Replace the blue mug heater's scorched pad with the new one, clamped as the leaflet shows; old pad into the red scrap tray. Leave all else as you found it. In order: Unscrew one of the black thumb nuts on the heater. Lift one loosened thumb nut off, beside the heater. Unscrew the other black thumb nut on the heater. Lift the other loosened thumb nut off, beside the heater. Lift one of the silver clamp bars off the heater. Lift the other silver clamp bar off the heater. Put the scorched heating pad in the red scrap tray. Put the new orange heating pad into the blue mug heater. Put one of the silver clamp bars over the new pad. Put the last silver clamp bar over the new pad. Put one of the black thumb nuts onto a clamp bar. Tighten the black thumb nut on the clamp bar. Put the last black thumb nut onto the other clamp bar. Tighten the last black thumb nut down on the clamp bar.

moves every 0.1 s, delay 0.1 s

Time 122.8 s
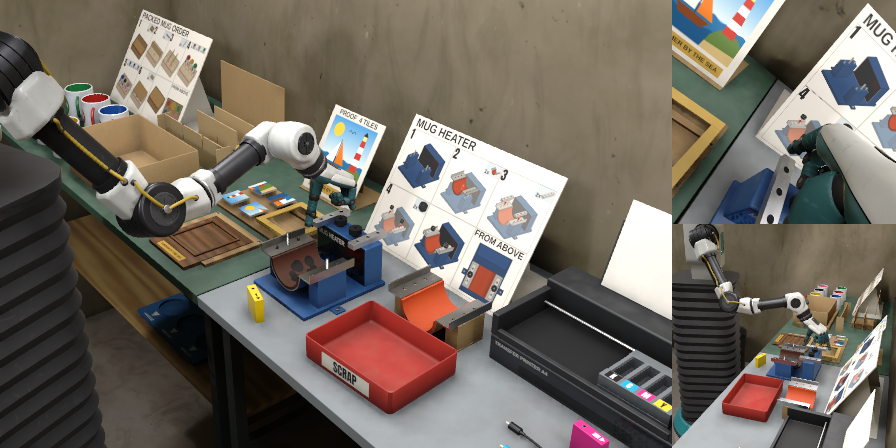C528 R498705648500600500578500562072t515487623i515604624m506544574r490540565l479539560e419667581

hold
hold
R499488500
R499480500
R499476500
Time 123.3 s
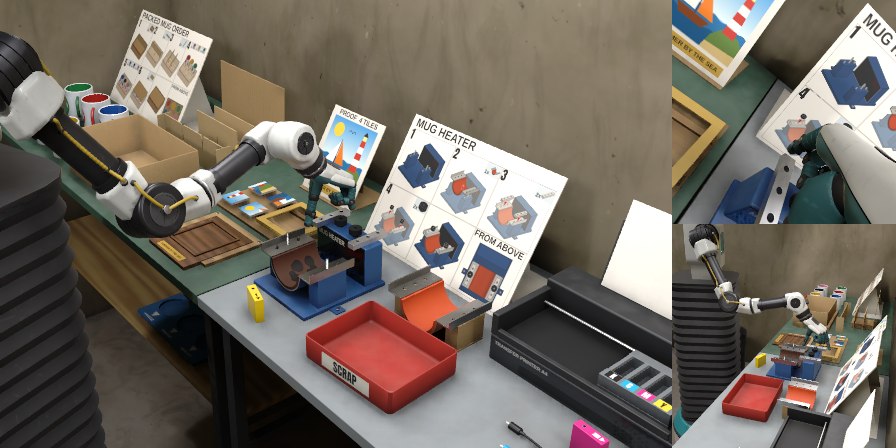C528 R498704648500600500578500562072t515487623i515604624m506544574r490540565l479539560e419667581

R498480499
R498486499
hold
hold
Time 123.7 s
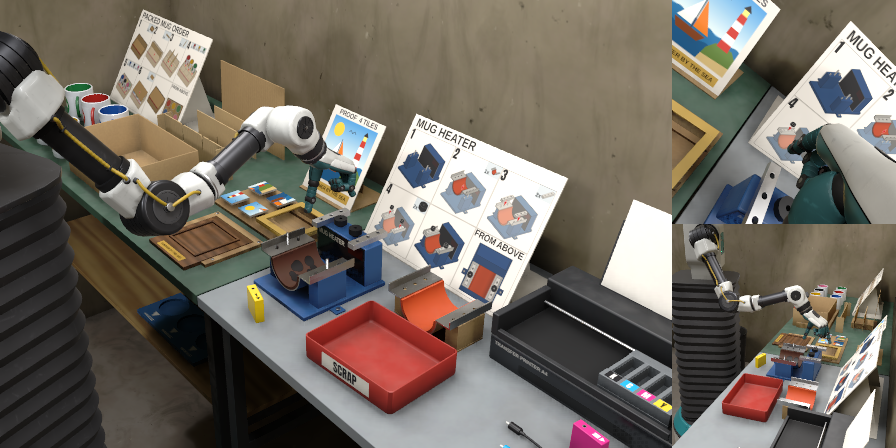C528 R498696648500600500578500562072t515487623i515604624m506544574r490540565l479539560e421666580

hold
Rm500500501
Ri503502500m499501512
Ri506502500m499510533
Ri507501500m499539547
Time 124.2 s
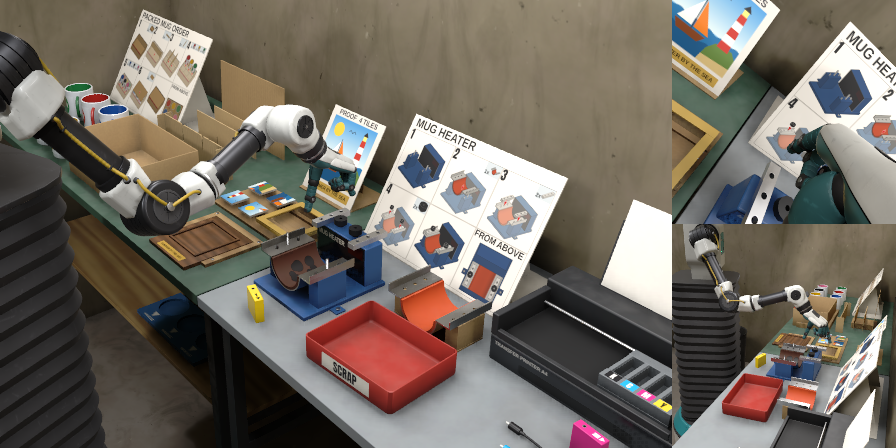C528 R498696648500600500578500562072t515487623i517605624m506544581r490540565l479539560e421666581

Ri506500500m501559537
Rm501547519
Rm501529502
hold
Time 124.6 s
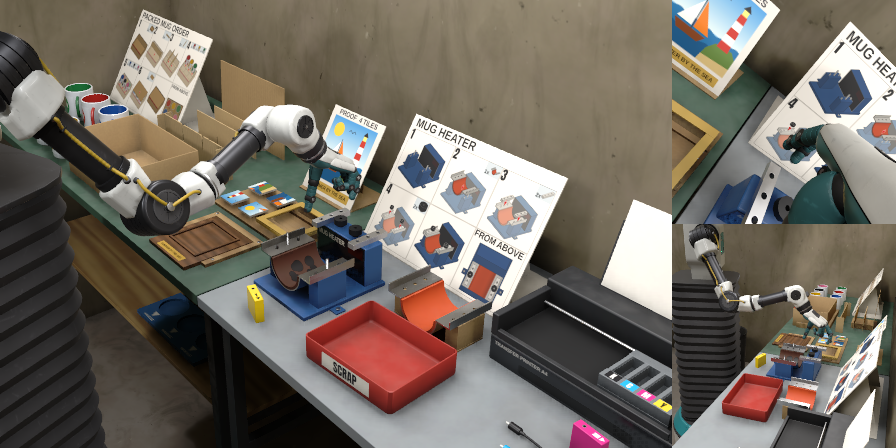C528 R498696648500600500578500562096t515487623i524605624m506599626r490540565l479539560e421666581

Rm500505499
R496498499500504498500t500512501i500484501m500488500
R490498497499510495500
R485498495499516493500t500514501i500486501m500488500
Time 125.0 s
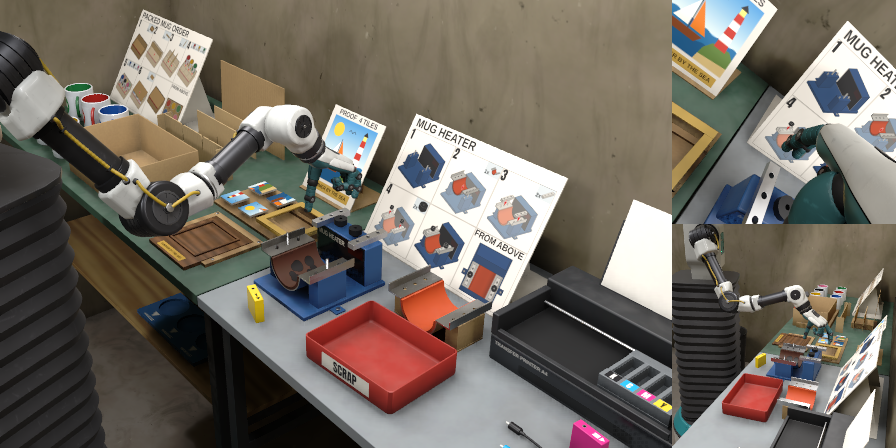C528 R498696648502600500581499559089t515494624i524597625m506599625r490540565l479539560e421666581

R484497494499518492500t500513500i500488500m500488500
R485498494499518492500t500513500i500487500m500488500
R485498495499518491500t500512500i500489500m500488500
R485498495499518491500t500511500i500488500m500488500
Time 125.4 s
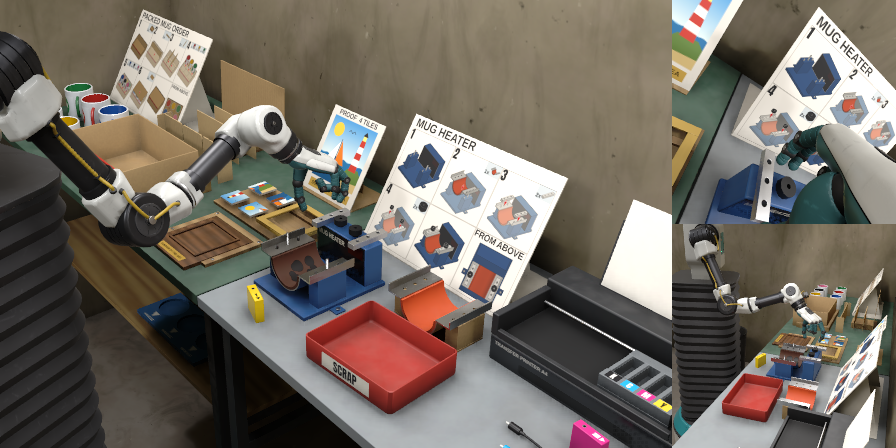C528 R492696645512599497592490538057t515510624i524580625m506584625r490540565l479539560e411672582

R485498495498518492500t500510500i500488500m500488500
R485499494498518492500t500510500i500488500m500488500
R485499495498518492500t500510500i500494500m500488500
R485498495499517492500t500510500i500494500m500495500
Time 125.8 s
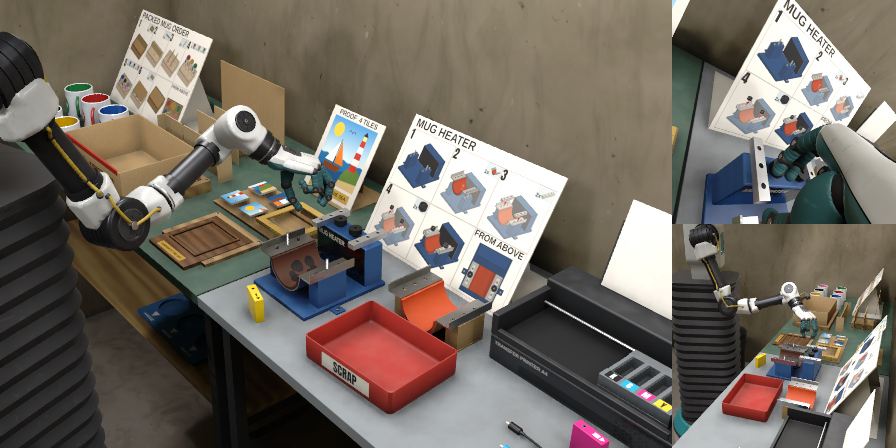C528 R487696643522597491597479514031t515522624i524566626m506569625r490540565l479539560e401676586

R485497495499517492500t500509500m500495500
R485498495499518492500t501502499i499496499m500498499
R485499495499518492500t501508497i499494498m500493498r500501498l500500498
R486499496498518492500t500503499i500498499m500498499r500501500l500500499
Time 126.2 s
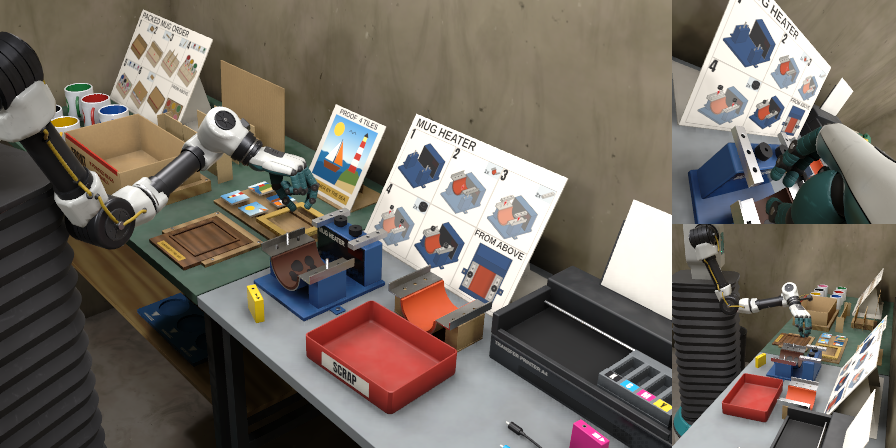C528 R481695641530594484594468490016t515530624i523561625m506563625r490540565l479539560e394677591

R487500496498518492500t501511498i500495499m500496499r500501499l500500498
R488501496499518491500t501516495i499493498m500494497r500500497l501500497
R489503496499517492500t500497501i500503501m500501501r500499501l500500501
R489505497499518492500t499491503r500500502
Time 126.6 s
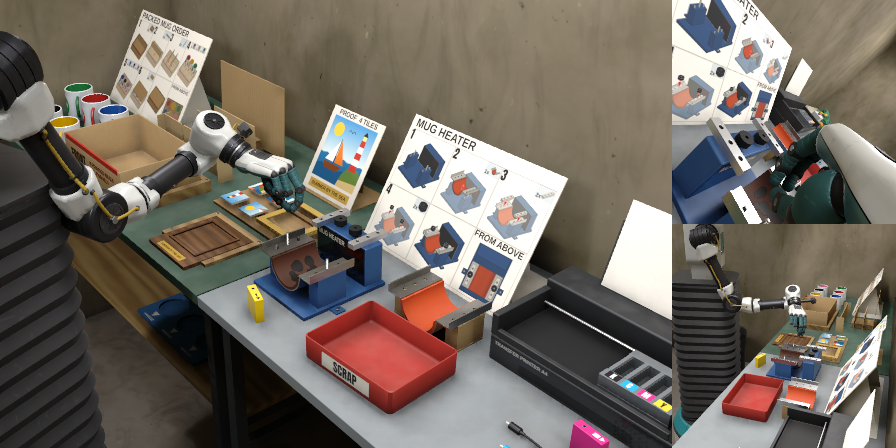C528 R477696639535590474585457468000t516544620i523554623m506556622r490541563l479539557e389677597

R491506497499518492500t499489504m500505503r500500502l500500502
R492508497499518492500r500500501l500500501
R494509498499518492500
R495511498499518492500
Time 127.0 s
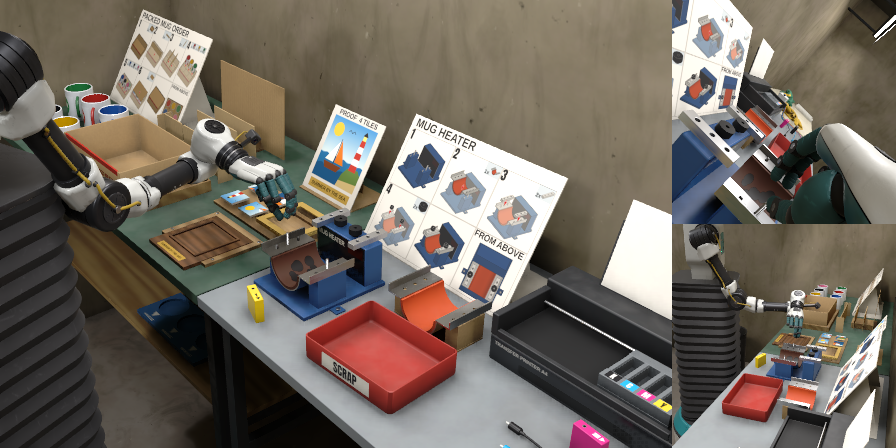C528 R474699637537585463569448449014t515532624i523561625m506561625r491540566l478539559e390674603

R496512498499518492500
R496509498499514494500
R497503499499507497500
hold
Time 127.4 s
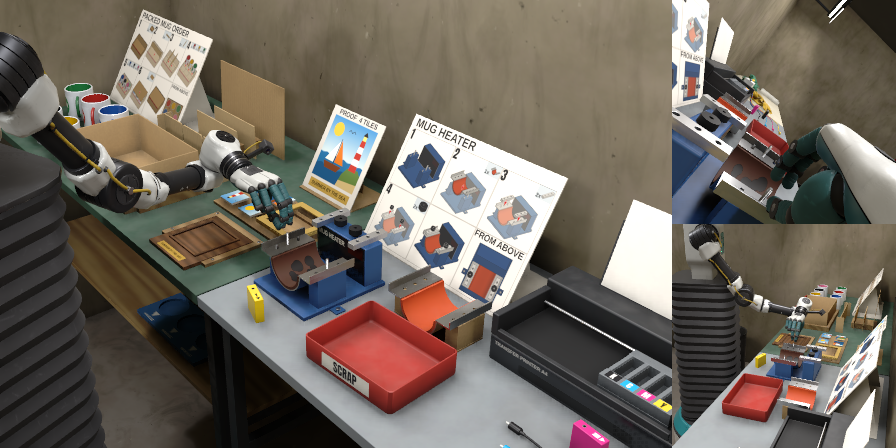C528 R473704636537581454551441437014t515532625i523561625m506561625r491540566l478539560e394669611

hold
R499505500
R499511500
R499513500
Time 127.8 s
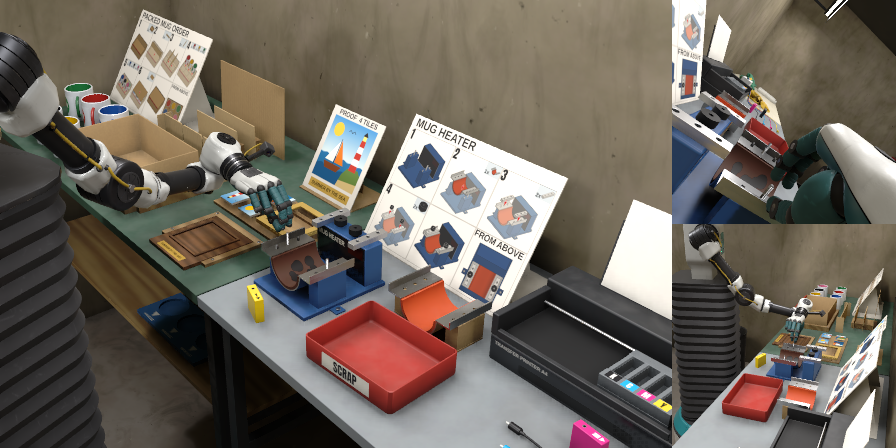C528 R473705636536581454550441437014t515532625i523561625m506561625r491540566l478539560e395668611

R499511500
R499510500
R499509500
hold
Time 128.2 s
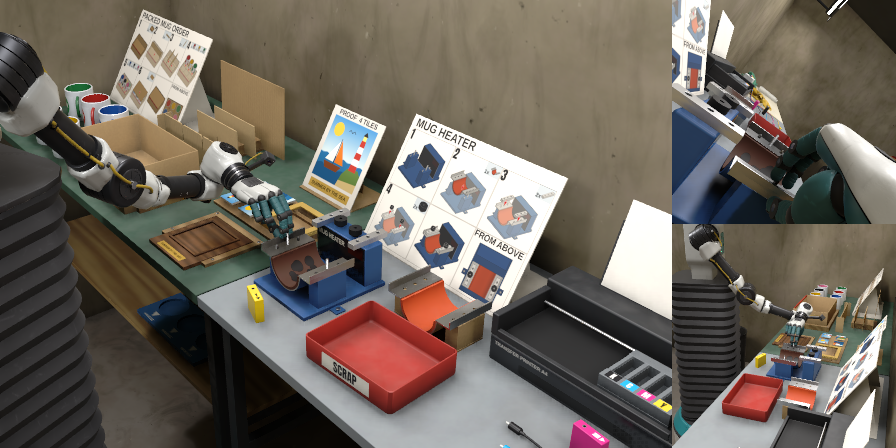C528 R473711636536581453550441437014t515532625i523561625m506561625r491540566l478539560e395667613

hold
hold
R499499499t500506500i500496500m500495500
hold
Rt500506500i500496500m500494500
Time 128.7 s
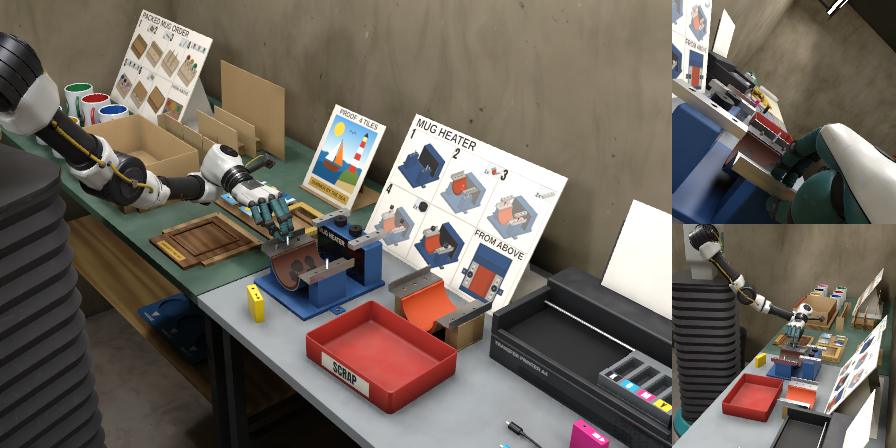C528 R473712636536581454550441437012t515533625i524560625m506561626r491540566l478539560e396666613

Rt500505499i500495500m500494499
Rt500502500i501500500m500494499
Rt501512496i499495498m500494497
Rt504533484i497485493m499485491r499500498l501501498
Rt508548466i494475487m498476483r500500497
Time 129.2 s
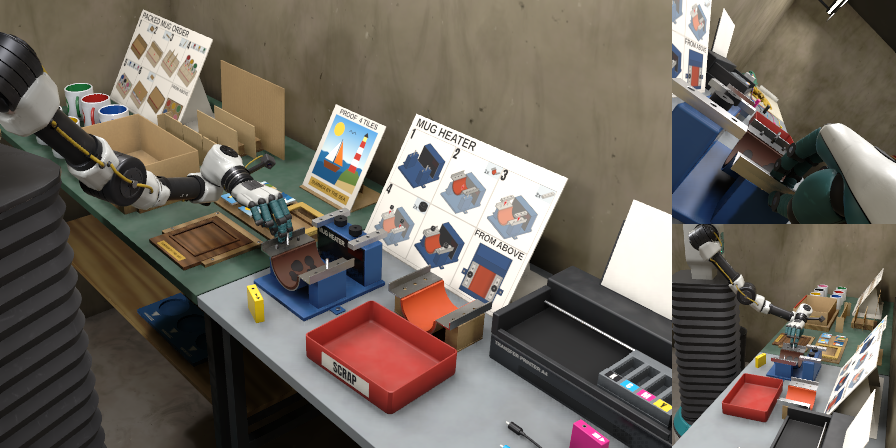C528 R473712636536581454550441437003t515538625i524557625m506555626r491540566l478539560e396666613

Rt507542472i495478489m499478485l501501497
Rt506536478i495481490m500480487r500500497
Rt506536477i495479489m499479486r500500497l500500498
Rt506536478l500500498
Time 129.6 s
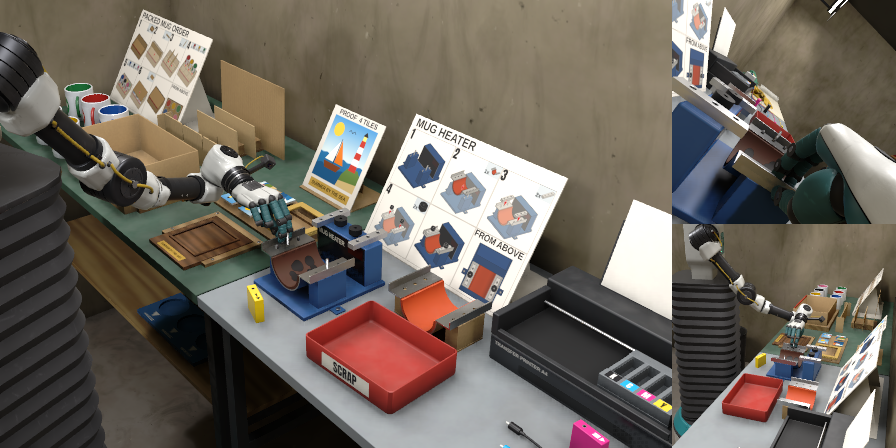C528 R473712636536581454551442437000t515543623i524556625m506555626r490540563l479540557e396666613

Rt506534480i495480490m499480487r500500497l500500498
Rl500501498
hold
R499496500t507540473i493477488m498476484r500501498l500501498
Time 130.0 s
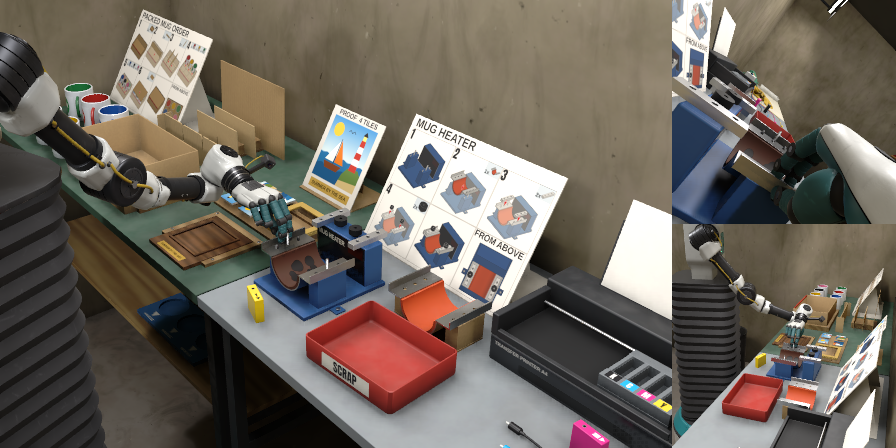C528 R473712636536581454551442437000t515543623i525556625m506555626r490540559l479540554e396666613

R499495501t508544467i492474485m498474481l500501498
R499491501t508546465i492473485m497473480
R499486500i493473484r499501499l500501498
R499482500t509545466r499501499l500500499
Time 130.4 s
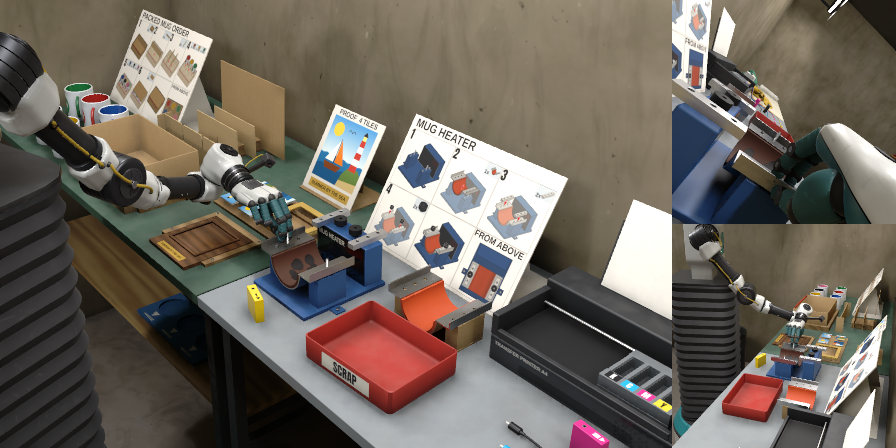C528 R473711636536581454550442436000t515544623i524556625m506555626r491541557l478542552e396667613

R499481499t508542469i494473485m497474481
R498480500t507537476i495477488m498477484r500501499l500500499
R498480500t506537476
R498484500t507541471i494474486m498475482r500501499
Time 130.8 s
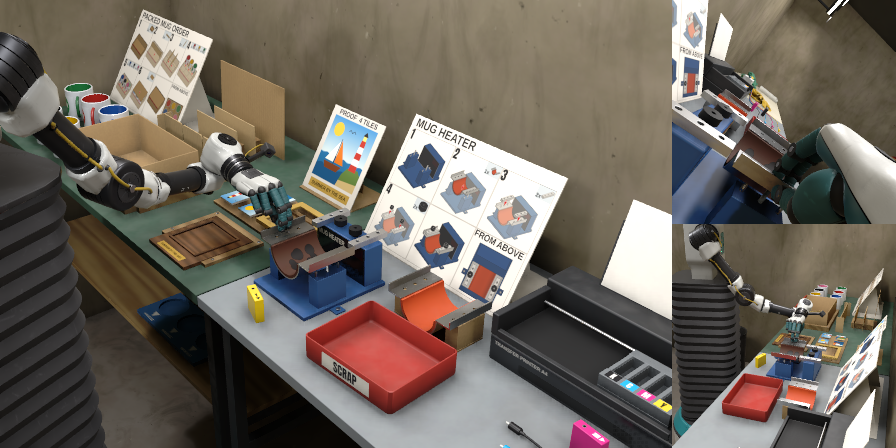C528 R473704636536581454551442436000t515544623i524556625m506555626r490542556l478542551e395668611

Rt509545466i493472484m498472480
Rl500500501
hold
hold
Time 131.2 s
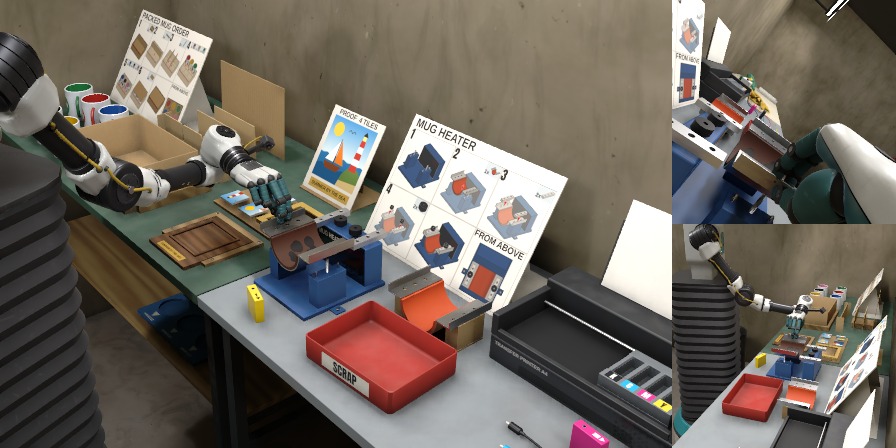C528 R473701636536581454551442437000t515544622i524556625m506555626r490543556l478542550e394668611

R498482498
R498467494499499500500
R504461481500497501500
R512466468501495502500
